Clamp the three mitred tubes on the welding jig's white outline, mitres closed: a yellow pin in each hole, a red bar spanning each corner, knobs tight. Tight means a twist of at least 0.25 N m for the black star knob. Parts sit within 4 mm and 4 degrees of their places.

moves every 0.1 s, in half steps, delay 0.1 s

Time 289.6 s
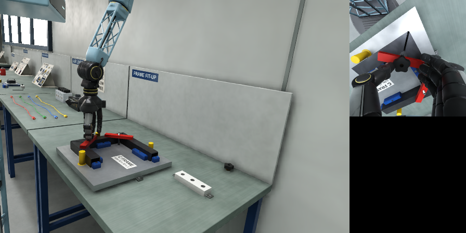C513 R410588506500600506484494599064t500453676i530540678m500541678r470540678e440410530

R500508487t500501500
R501506489t500503500
R499502493t500504500
Rt500504500
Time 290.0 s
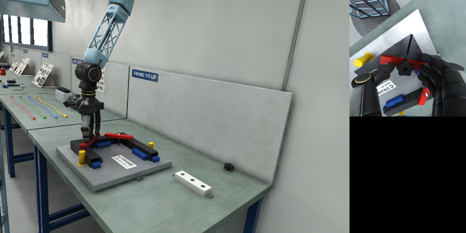C513 R409589504500600506485494599064t500454676i530540678m500541678r470540678e440413530

hold
hold
hold
hold
hold
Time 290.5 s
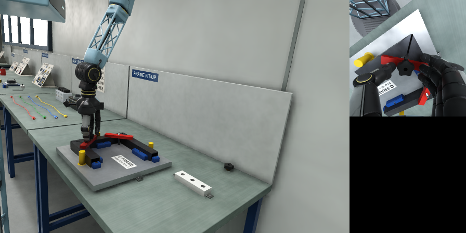C513 R409589503500600506485494599061t500457676i530540678m500541678r470540678e441413530

Rt500504500i500497500m500497500r500496500
Rt500507500i500493500m500493500r500493500
Rt500510500i500490500m500490500r500490500
Rt500512500i500488500m500489500r500489500
Rt500499500i500488500m500488500r500488500
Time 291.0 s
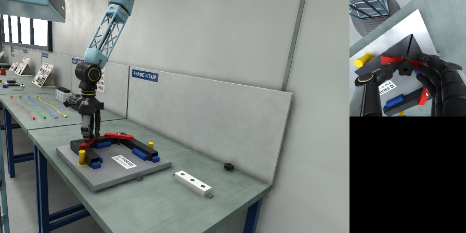C513 R409589503500600506485494599051t500461676i530534678m500535678r470535678e441413530

Rt500504499i500500499m500501500r500500499
Rt500512496i500499499m500499499r500499499
Rt500523492i500496497m500495497r500496497
Rt500530490i500490497m500489497r500490497
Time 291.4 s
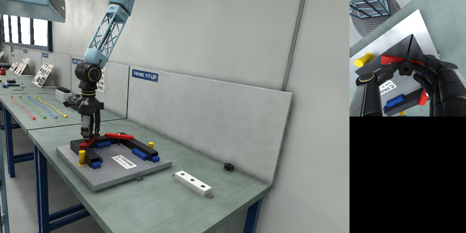C513 R409589503500600506485494599043t500463676i530528677m500529678r470528677e441413530

Rm500490497
Rt500528490i500492498m500486496r500492498
Rt500527491m500484496
Rm500483496
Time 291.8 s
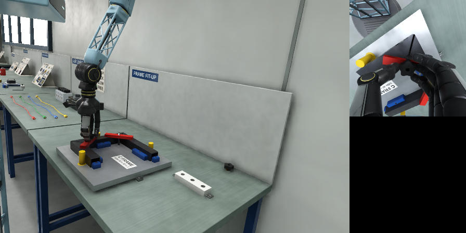C513 R410589502499600506485494599039t500468675i530518675m500530677r470518675e441414530

hold
hold
R499498511500544500500
R499498511500588500500
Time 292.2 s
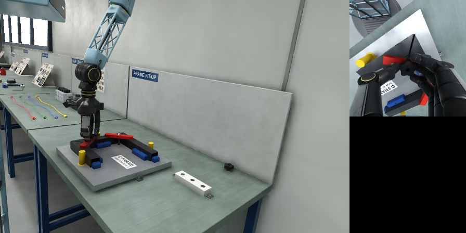C513 R410589502500600506487494599038t500468675i530515674m500530678r470517674e441413530

R500498509500614500500e588522450
R501498510503616499500
R502498508503616499500m500482495
R502498508502608501500t500525491m500483495
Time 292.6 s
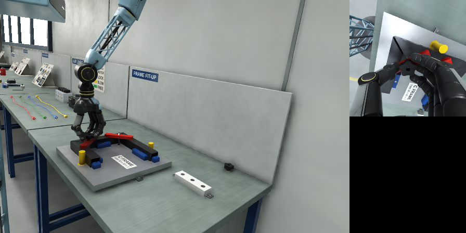C513 R410589502504600504559494580037t500469675i530515674m500529678r470516674e456418521

R499498515502572501500t500525490m500487496r500499500
hold
hold
hold
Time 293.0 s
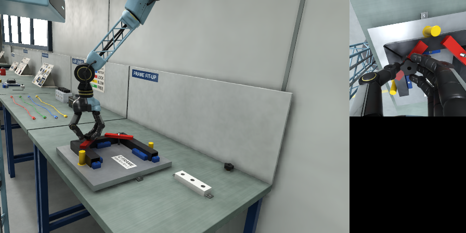C513 R409589501505600502586494551036t500471675i530515674m500530678r470515674e467423513

R504498514502506501500
hold
hold
R502496513t500512496m500492498
Rt500499500m500499500
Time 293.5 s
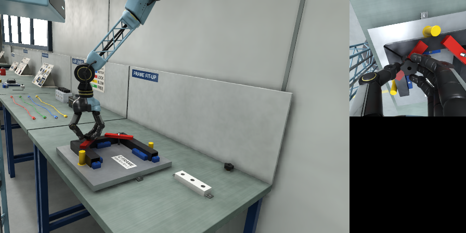C513 R409589501505600502586495551036t500471675i530515674m500530678r470515674e468423513

R502496510i500501500m500501500r500501500
R501494507
R501494503t500501499i500502500m500502500r500502500
R501494498i500502500r500502500
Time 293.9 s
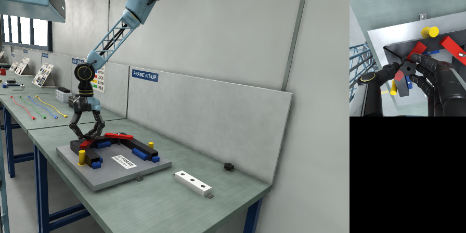C513 R409589502505600503587494549041t500467676i530516674m500531678r470516674e468423513

Rt500497500i500506501m500505500r500506501
Rt500492500i500516503m500508500r500516503
Rt500488500i500519503m500509500r500519503
R500500500t500491500i500516503m500506500r500516503
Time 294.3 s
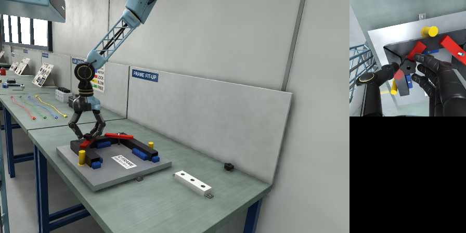C513 R410588502505600503587494549051t500463675i530526676m500537678r470526676e468423512

Rt500497500i500510501m500502500r500510501
Ri500505501m500499500r500505501
R500488500t500500501i500504500m500500501r500504500
R503466499500498500500m500500501
